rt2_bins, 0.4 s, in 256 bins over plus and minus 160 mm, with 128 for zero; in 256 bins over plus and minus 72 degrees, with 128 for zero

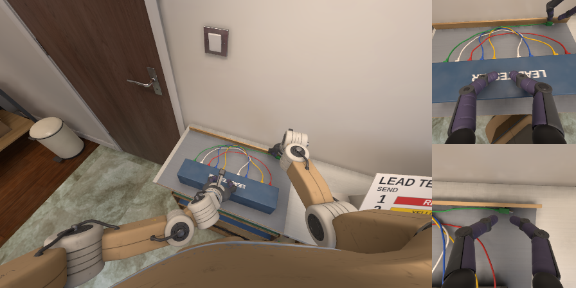R 447 -387 56, 31 -20 -93, -54 -84 0, 20, tips 0 -19 145, 0 18 146. L 358 -102 108, 61 -40 -68, -55 -84 0, 20, tips 0 18 146, 0 -18 147. Base. Camera 85 -15 738, 58 -12 -81, -20 -98 0

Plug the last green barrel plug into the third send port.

0 133 125 113 129 130 124 196 128 126 128 128 130 128 128 128 128 128 128 128 190 128 128 128 128 128 128 128 128 128
